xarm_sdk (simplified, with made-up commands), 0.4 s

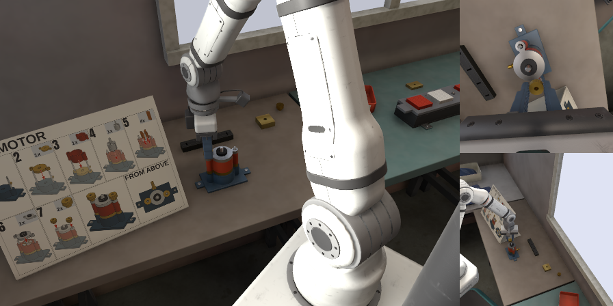R 457 -102 113, 0 0 -100, -71 71 0, 24. Camera -44 389 698, 50 -57 -65, -77 -64 -3
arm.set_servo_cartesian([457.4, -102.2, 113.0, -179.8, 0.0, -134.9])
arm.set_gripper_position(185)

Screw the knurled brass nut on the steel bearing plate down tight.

arm.set_servo_cartesian([457.5, -102.2, 112.8, -179.8, 0.0, -134.7])
arm.set_gripper_position(301)
